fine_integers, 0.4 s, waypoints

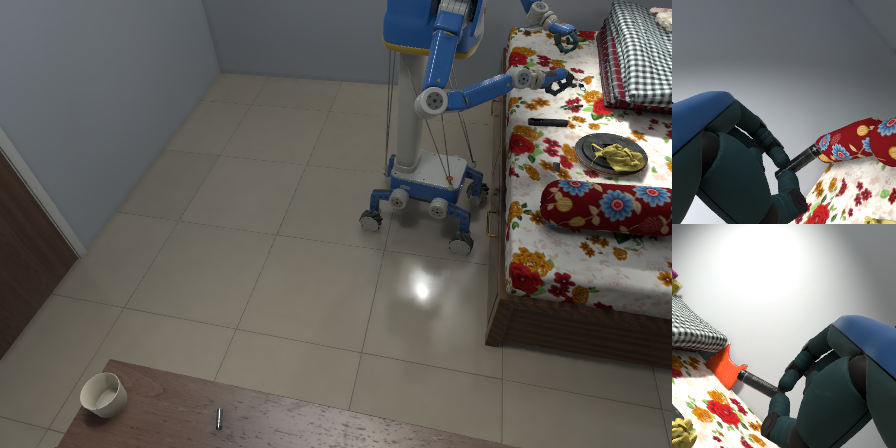R 495 -150 437, 53 32 -79, 68 40 62, 0, tips 18 36 106, 19 56 108, 6 45 63. L 494 151 434, 52 -32 -79, -68 40 -61, 0, tips 18 -35 106, 19 -55 108, 7 -44 63. Base. Camera 380 -1869 1429, -31 61 -73, 92 39 -6
49529,-15010,43666,13312,23518,8135,23,1774,3556,10619,1871,5618,10761,637,4541,6313,49438,15107,43357,-13465,23484,-8158,0,1757,-3517,10618,1872,-5490,10772,651,-4445,6272,0,0,0

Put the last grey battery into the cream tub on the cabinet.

48929,-15123,43984,13274,23464,8186,0,1772,3954,10394,1945,5230,10528,637,4550,6316,48836,14996,43716,-13412,23434,-8166,0,1810,-4003,10431,1971,-4918,10451,651,-4447,6263,-8526,-1396,-311
